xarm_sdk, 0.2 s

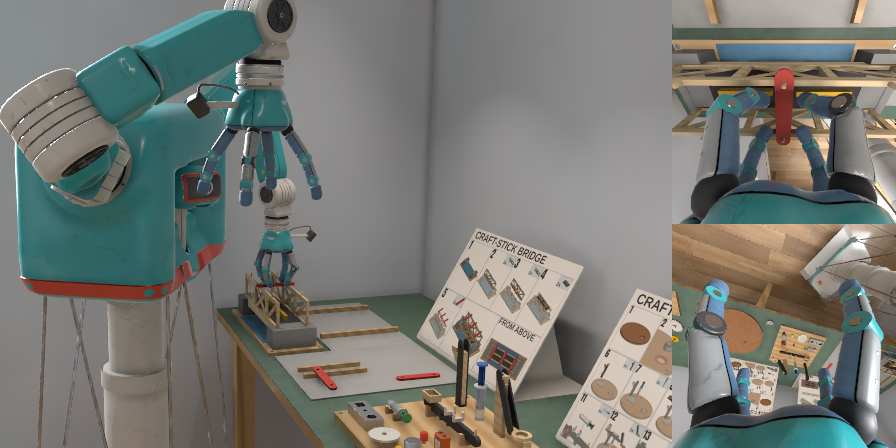R 309 -371 480, 0 0 -100, 0 100 0, 126, tips 0 -73 123, 72 0 123, 0 72 123, -72 0 123. L 148 545 125, -1 2 -100, 95 -30 -1, 42, tips 0 28 123, 28 0 123, 0 -28 123, -28 0 123. Base. Camera 541 -1416 633, -12 98 -18, 99 13 2
right.set_servo_cartesian([309.2, -370.7, 480.1, 180.0, -0.1, -180.0])
right.set_gripper_position(850)
right.move_thumb(0.0, -72.6, 123.2)
right.move_index(72.4, 0.0, 123.3)
right.move_middle(0.0, 72.4, 123.3)
right.move_ring(-72.4, 0.0, 123.3)
left.set_servo_cartesian([148.3, 544.9, 124.5, -179.2, -0.9, 72.4])
left.set_gripper_position(286)
left.move_thumb(0.0, 27.9, 123.1)
left.move_index(28.0, 0.0, 122.9)
left.move_middle(0.0, -27.9, 122.9)
left.move_ring(-28.2, 0.0, 123.1)
base.move(0.0, 0.0, 0.0)

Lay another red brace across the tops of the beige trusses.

right.set_servo_cartesian([309.4, -370.7, 480.0, 180.0, -0.1, -180.0])
left.set_servo_cartesian([147.4, 545.3, 125.0, -179.2, -0.9, 72.4])
left.set_gripper_position(287)
left.move_thumb(0.0, 28.1, 123.1)
left.move_index(28.3, 0.0, 122.8)
left.move_middle(0.0, -28.8, 123.0)
left.move_ring(-28.7, 0.0, 123.0)
